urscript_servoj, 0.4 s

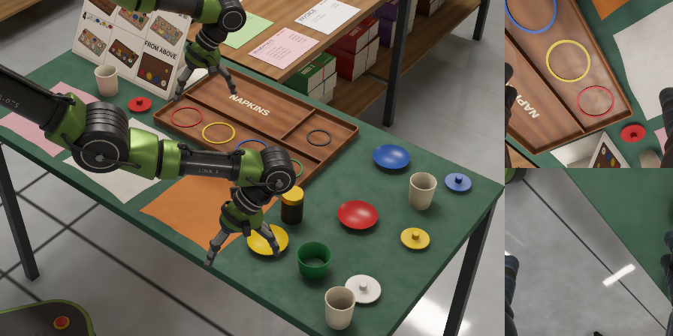R joints 10 41 36 -7 -116 -11, 598 -323 922, 0 0 -100, 100 0 0, 126, tips 0 -75 146, 12 74 147, -12 74 147. L joints -2 56 13 1 -109 2, 650 203 966, 0 0 -100, -100 0 0, 126, tips 0 75 145, 12 -74 147, -12 -74 147. Torso joints 783. Base. Camera 313 -1377 2168, 21 71 -67, 96 -29 -1
servoj([0.1732, 0.7080, 0.6218, -0.1228, -2.0172, -0.1865]) # right
rq_move(0) # right
set_thumb([0.000, -0.075, 0.146]) # right
set_index([0.012, 0.074, 0.147]) # right
set_middle([-0.012, 0.074, 0.147]) # right
servoj([-0.0292, 0.9809, 0.2252, 0.0198, -1.9033, 0.0289]) # left
rq_move(0) # left
set_thumb([0.000, 0.075, 0.145]) # left
set_index([0.012, -0.074, 0.147]) # left
set_middle([-0.012, -0.074, 0.147]) # left
set_torso([0.783])
set_base([0.000, 0.000, 0.0000])

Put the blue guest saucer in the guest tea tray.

servoj([0.1726, 0.7098, 0.6183, -0.1225, -2.0158, -0.1857]) # right
servoj([-0.0287, 0.9873, 0.2114, 0.0195, -1.8954, 0.0282]) # left
set_base([0.086, -0.081, 0.1609])
